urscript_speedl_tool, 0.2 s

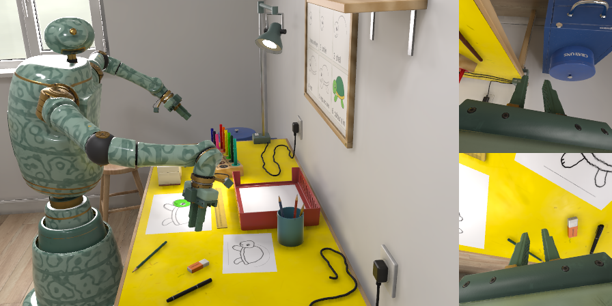R -130 694 1288, -20 97 -16, 62 0 -78, 23. L -235 662 2342, 70 71 -12, 17 -1 98, 27. Base. Camera 769, -2 35 94, 100 4 0

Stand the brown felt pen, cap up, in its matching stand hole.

speedl(in_tool([0.001, -0.001, -0.001, 0.00, 0.00, 0.00]), a=5) # right
rq_move(201) # right
speedl(in_tool([0.001, 0.002, 0.001, 0.00, 0.00, 0.00]), a=5) # left
rq_move(192) # left
set_base([0.000, -0.125, 0.00])
